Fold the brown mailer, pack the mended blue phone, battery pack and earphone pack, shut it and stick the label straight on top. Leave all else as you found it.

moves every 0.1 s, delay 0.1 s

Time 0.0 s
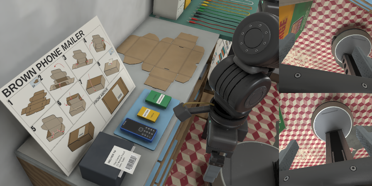C543 R598612432500600500525500597110e594529492 L541625328500600500525500597110e589525300

hold
R500498500 L500497500
R500491500e500492500 L500491500e500492500
R500483500e500483500 L500483500e500483500
R501476500e501476500 L501476501e500477500
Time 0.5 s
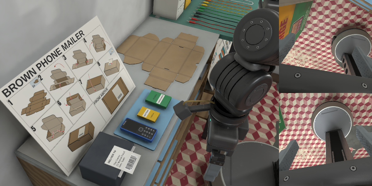C543 R598610432500600500525500597110e594528492 L541623328500600500525500597110e589524300

R501473501e502475501 L501473500e502476500
R501475500e501476501 L500475500e501477500
R500477500e500477500 L500477500e500477501
R500478500e500478500 L500478501e500477501
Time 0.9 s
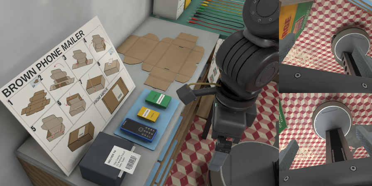C543 R598599432500600500525500597110e595518492 L541613328500600500525500597110e590514300

R499478500e500478500 L500478500e500478500
R500478500e500478500 L500478500e500478500
R501480500e499479500 L501479500e499479500
R501484500e497482499 L501484500e497481499
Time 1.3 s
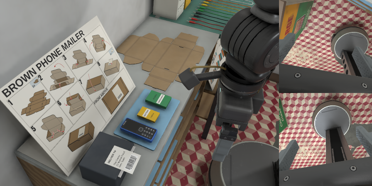C543 R598590432500600500525500597110e595509492 L541604328500600500525500597110e590505300

L500492500
hold
hold
hold
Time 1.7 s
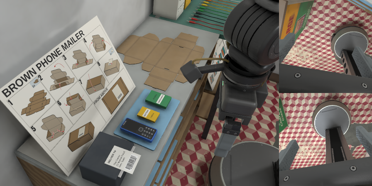C543 R598588432500600500525500597110e594504492 L541601328500600500525500597110e589500300

hold
hold
hold
L500499499
L501499496501499501500
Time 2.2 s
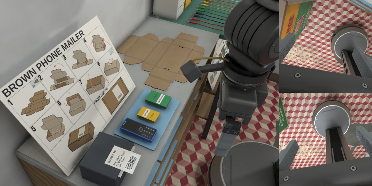C543 R598588432500600500525500597110e594504492 L541601328500600500525500597110e589500300

L502499491501498501500
L503500487502497502500
R501499500 L503500484503497502500
L504501483504496502500e516506482
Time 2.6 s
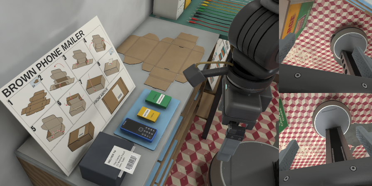C543 R598588432500600500525500597110e594504492 L542600325498600502523499597110e592501297

L505502481504495502500e519507481
L506504480505495503500e521511478
L508508480506495503500e523517474
L509511481507496503500
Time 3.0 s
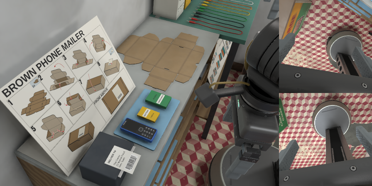C543 R598588432500600500525500597110e594504492 L544601317495600508516493598110e599505288

L510515484508496503500
L510519488509496503500
L509523494510497502500
L508526502511499502500
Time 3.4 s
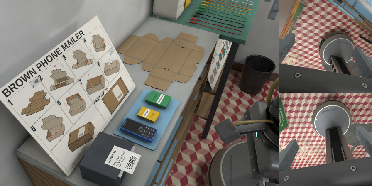C543 R598587432500600500525500597110e594504492 L547607311490598519511482598110e609516277

L507529510511500502500e513545481
L505531519512502502500e509553483
L503533529513504502500e504555487
L500533538513506503500e496555495
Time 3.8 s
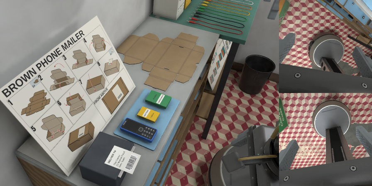C543 R598587432500600500525500597110e594504492 L550619314487593534512467594110e615534269

L498531548513509503500
L496526557513511503500e482554505
L495523565512513504500e474551512
L493517572511516505500e468544518
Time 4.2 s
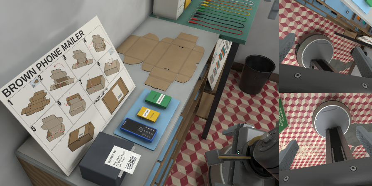C543 R598587432500600500525500597110e594504492 L550632332489584553524451584110e611557268

L495513576510518505500e462540524
L498507578508520505500e457533530
L503503579506522506500e454526535
L506499578505524507500e450516540
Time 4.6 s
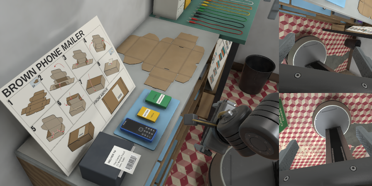C543 R598587432500600500525500597110e594504492 L548637362498576565546442568110e596574278

L509497573503525507500e450507544
L510494567501525508500e450497547
L511493560498525509500e453490549
L512493552496525511500e456483550
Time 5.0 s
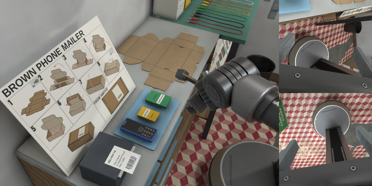C543 R598587432500600500525500597110e594504492 L551637392514573567572446544110e575577295

L511493544495524511500e461476550
L510493536494523512500e466468548
L506493528492522512500e471465548
L504494521491520513500e476463546
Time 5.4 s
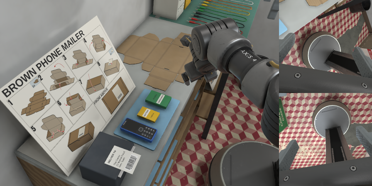C543 R598587432500600500525500597110e594504492 L555634411523580555590461519110e559568315

R500500500 L501494515491519513500e482463542
L498494510490517513500e486462540
L494494506490515512500e490462537
L492494502490513511500e494464533
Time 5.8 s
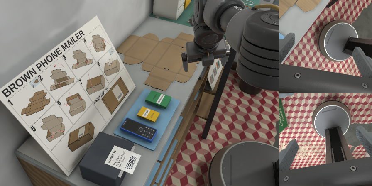C543 R598587432500600500525500597110e594504492 L555632418521590538598479497110e551553333

L491494499491512510500e498466530
L491493498492510510500e500470526
L491494497493508509500e501475521
L492494497493506507500e502477520
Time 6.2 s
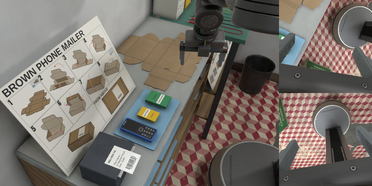C543 R598588432500600500525500597110e594504492 L552629418512597523598492482110e550540345

L493495497494505506500e502482516
L495496498496504504500e502488511
L496497498498503503500e501493505
Le501496503
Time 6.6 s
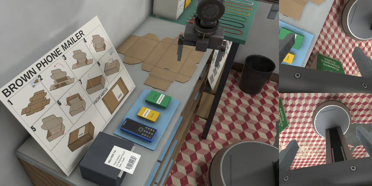C543 R598587432500600500525500597110e594504492 L549627417505599515597499475110e550532351

hold
hold
hold
R499501501500501500495
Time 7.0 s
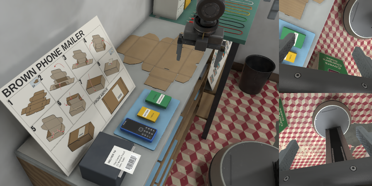C543 R598587432500600500525500597110e594504492 L548627417504599514596500474110e551531352

R494507506499508500500e502497507
R488514512498516500496e501500514
R485518517498520501500
R484519517498520500495
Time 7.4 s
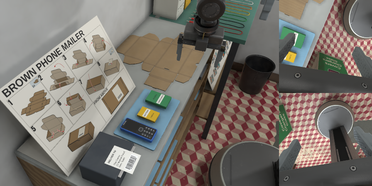C543 R595591435500600499539501592101e595504495 L548627417504599514596500474110e550531352

R484519517498520500500
R484518516497520500496
R485518516497520500500
R485518516498520500495
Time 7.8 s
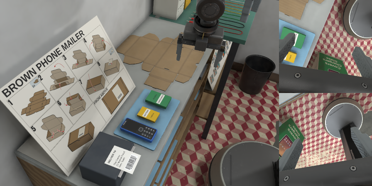C543 R588599442499600495563504577092e592511503 L548627417504599514596500474110e550531352

R484518516498520500500
R484518516498520500495
R484518516497520499500
R485518516497520499496
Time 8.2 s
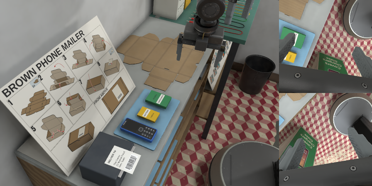C543 R582606448498600493583506556082e591519511 L548627417504599514596500474110e550531352

R485518516498520499500
R485519517498521499495
R485518516497520499500
R484518516497520499496
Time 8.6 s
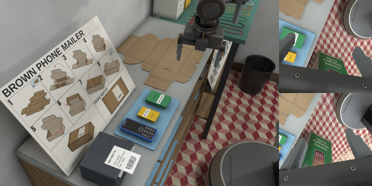C543 R576614455498599489595506530073e591527518 L548627417504599514596500474110e550531352

R484518516497520499500
R484519516497520499495
R485519516497520498500e504514514
R485518516497519498496e504514512
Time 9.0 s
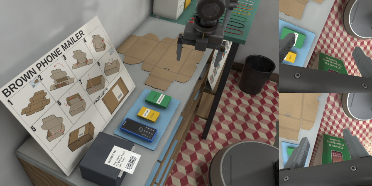C543 R569622461496599486600504502064e592535525 L548627417504599514596500474110e550531352

R484517516498520498500
R486517514498518498500
R490511510498512499500
hold
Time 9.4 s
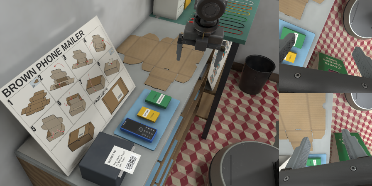C543 R563629467496599484597500476060e593541529 L548627417504599514596500474110e551531352

R500500500500501500500
hold
hold
B504500495
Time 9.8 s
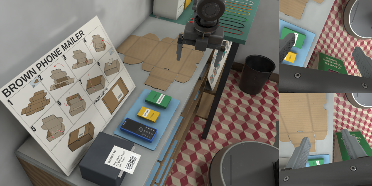C543 R563629468496599483596500473060e593542530 L548627417504599514596500474110e550531352

B514500481
R499500502 L499500502499500500500 B527499462
B536498448
L496503506 B538498446
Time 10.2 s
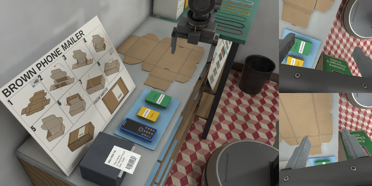C543 R560628477494599484594501467060e594542536 L542626427504599514594501466110e542531360

B534499454
B522499469
L504497495
R506496493 L506496492
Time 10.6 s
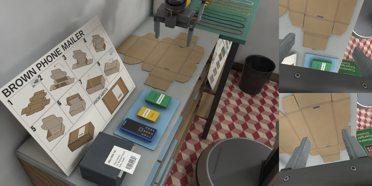C543 R555630497493598484590499456060e598542550 L531628449507599511590499456110e523531384

hold
L503498497
hold
hold
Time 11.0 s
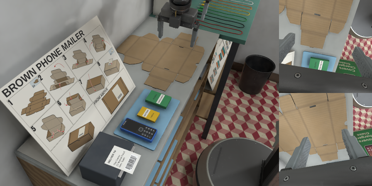C543 R557628494492599485590501456060e598542550 L534626446505599513590501456110e523531383

hold
hold
hold
hold
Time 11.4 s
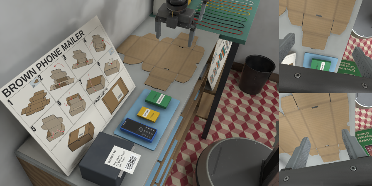C543 R556629495493599485590500456060e598542550 L533627447506599512590500456110e523531384

R495521496497500501516 L493517495498500501500
R490543491494500503533 L485535490496500502500
R488555487492500503500 L481545486495500502500
R489553486492500504540 L482543486496500502500
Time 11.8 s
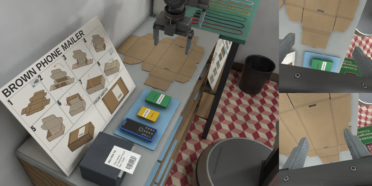C543 R554640492490597480590500456074e598549550 L530636444504600509590500456110e522535384

R490553485492500504528 L484542484496500502500e498525507
R491549486493500505500 L485541485496500503500
R494532492 L485537487496500503500
L487533489496500502500
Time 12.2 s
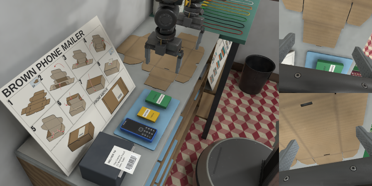C543 R550660486486594470590500456109e598567549 L523653438502600503590500456110e521546386

L492518493
L498507497
L500500499500500501500
R501500500499500500500
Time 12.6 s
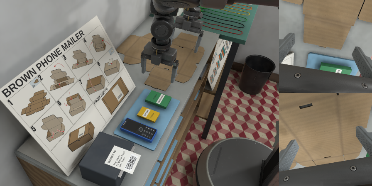C543 R550661486485594470590500456109e598570549 L520660436500600500590500456110e521552388

L500499500
hold
hold
R497504493 L499512500
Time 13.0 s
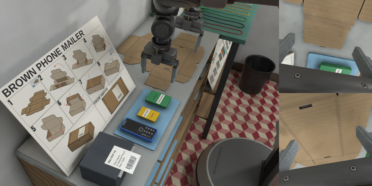C543 R550662486485594469590500456109e598570549 L520660436500600500590500456110e521552388

R495507488 L499524500
R495506489 L499527500500501500500e501527500
L499521500e501523498
L500512500
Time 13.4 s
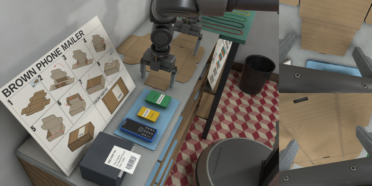C543 R548664483485594469590500456109e596572546 L519668436500600500589500455110e521558389

hold
hold
L501501500500500500480
hold
